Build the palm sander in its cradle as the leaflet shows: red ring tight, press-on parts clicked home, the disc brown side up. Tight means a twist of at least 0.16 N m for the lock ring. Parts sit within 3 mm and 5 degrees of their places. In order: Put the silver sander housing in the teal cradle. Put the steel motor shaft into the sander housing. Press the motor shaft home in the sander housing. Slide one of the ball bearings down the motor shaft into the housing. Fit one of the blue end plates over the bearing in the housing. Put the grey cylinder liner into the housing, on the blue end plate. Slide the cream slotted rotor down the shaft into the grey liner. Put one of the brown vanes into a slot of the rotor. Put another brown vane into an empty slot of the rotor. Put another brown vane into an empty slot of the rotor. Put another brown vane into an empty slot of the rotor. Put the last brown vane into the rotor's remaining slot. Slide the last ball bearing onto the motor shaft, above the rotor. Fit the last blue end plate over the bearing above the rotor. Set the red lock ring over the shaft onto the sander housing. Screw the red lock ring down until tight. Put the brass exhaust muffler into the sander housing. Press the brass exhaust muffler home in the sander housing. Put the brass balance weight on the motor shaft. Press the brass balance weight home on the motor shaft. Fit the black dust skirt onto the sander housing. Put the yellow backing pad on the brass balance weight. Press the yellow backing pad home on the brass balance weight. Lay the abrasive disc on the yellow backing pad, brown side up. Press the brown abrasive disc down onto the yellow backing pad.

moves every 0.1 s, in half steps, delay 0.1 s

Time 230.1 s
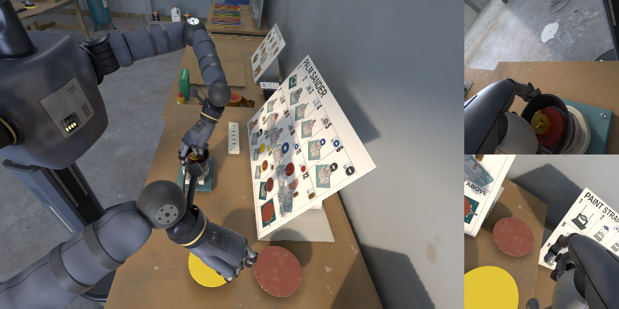C545 R510626299500600500598500480038t515511614i515584615m506543574r490540566l479539559e421597258 L482642392502600498566500575084t514503625i524403626m506405625r490457556l478458551e474573479

L500520500
L500524500
L500528502t503457498m500520498
L502528502
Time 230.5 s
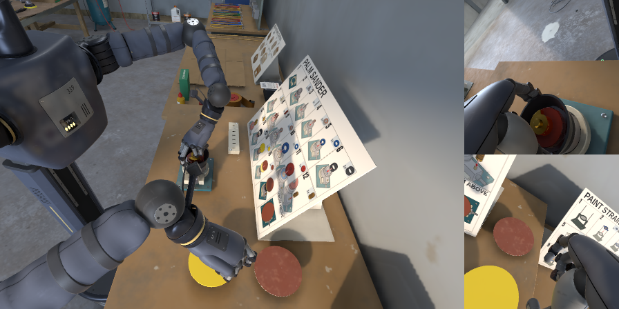C545 R509626299500600500598500480038t515511614i515584615m506543574r490540566l479539559e421597258 L482643392503600498566500575082t514503625i524406626m506406625r490457556l478458551e474573480

hold
hold
Rt500498501i500502501m500501501
Rt501489505i501513502m499505512r500499505l500500501
Rt501472505i503526499m498527535r498509529l500500515
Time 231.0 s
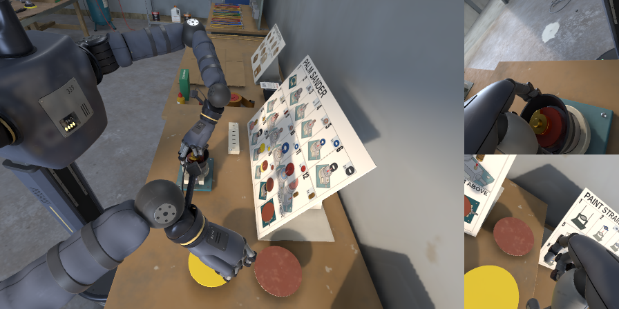C545 R509626299500600500598500480043t516508615i515587616m506544577r490540567l479539560e421597258 L482643392503600497566500575082t515503625i524405626m507406625r490457556l478458551e474574479

Rt500460495i505538493m497564538r496544548l497520540
Rt499464488i506533490m499578521r496579537l492562540
Rm500558502r497577512l489584510
Rt499493493i502508496m500527494r502551491l490566486
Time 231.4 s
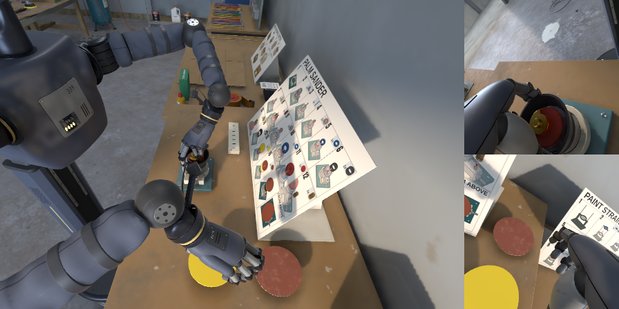C545 R509626299500600500598500480096t515464608i521628607m504623612r486617612l470608599e421597258 L482643392503600497566500575082t515503625i524405626m507406625r490457556l478458551e474574479

Rt500498497m500511495r502520491l498531479
Rr502509495l501509490
R504494499t500504505i500495505m500497504r500497503l503499501 L500522502t501478502i499509502m500510500
R504482499t500505505m500496504r500496504l502497503 L500518502t499500500i500500501m500501500
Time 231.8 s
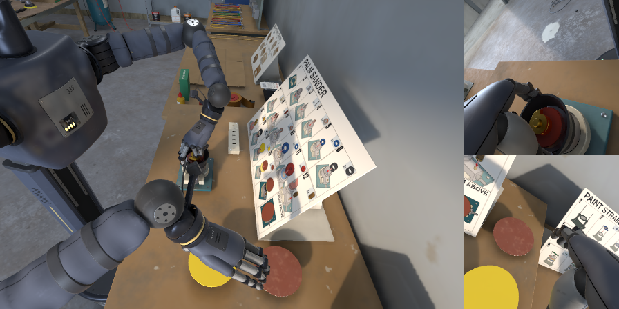C545 R509626299500600500598500480096t515464607i521629607m504629609r488629606l470623585e421597258 L482643392503600497566500575083t515503625i524405626m507406625r490457556l478458551e474574480

R497488509500496500500m500495504r500495504 L502512500t500501500i500499500m500499500
R488514522500490498500i500499500m500499500r500498502 L500506500t500502500i500499500m500498500
R479546534500484498500t500503502i500498501m500499501 L502494502t500502500i500499500m500496500
R474572539500482498500t500502501i500499500m500501500 L500486502t500505499i499496500m500489500r500501502l500501501
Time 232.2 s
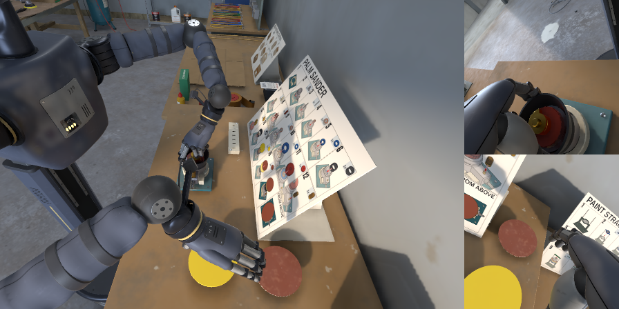C545 R507628303501600500599499487096t515469611i521625611m504624613r488624610l471620590e420598258 L482643392502600498566500575091t515507624i525400625m507403625r490457556l478458551e474574479

R474580537500482498500i500498501m500499500 L500478500t501506499i499493499r500500504l501503503e498482500
R481574530500486498500t500499500i500499501m500499501 L500468500t501504499i499494498m500493500r500501504l500501504
R487558518500492498500t499500500i500501499m500499500 L507450507500496500500i500497499r500502506l501501503
R493544509t500504502i500499500m500499501 L519432519500488500500r500502505l500499504
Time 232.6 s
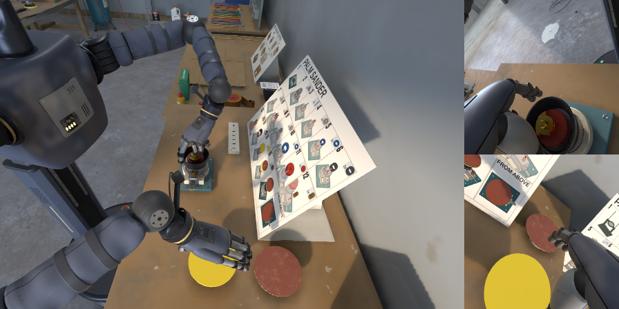C545 R503644310502600500600497497096t515470612i521623612m504624614r488624610l471620590e416605258 L483636392502600498565500576096t515512623i524394624m507394625r490458561l478460555e473570481

R498526502t500506503i500498501m500498501 L541426540500474500500r500501504l501501504e470472537
R500510502 L565434562500460502500l501501504e460476549
L580440578500450502500r500500502e456484552
Rt500501501 L584442581500448502500i500501500e459488545
